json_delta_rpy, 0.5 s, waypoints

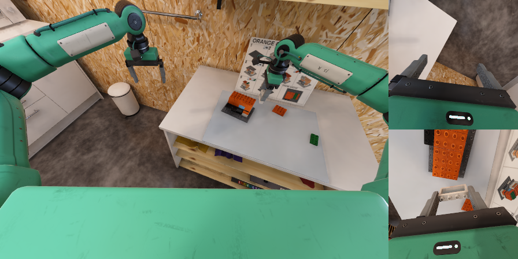R 637 -330 150, 1 0 -100, 98 -21 1, 63. L 620 199 235, 0 0 -100, 0 100 0, 110. Base. Camera 127 1 574, 57 1 -82, 1 -100 0

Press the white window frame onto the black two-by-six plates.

{"right": {"position": {"x": 0.5, "y": 79.0, "z": 3.9}, "rotation": {"roll": -0.3, "pitch": 0.3, "yaw": 41.8}, "grip": 0.48}, "left": {"position": {"x": 0.0, "y": -0.1, "z": 0.0}}}
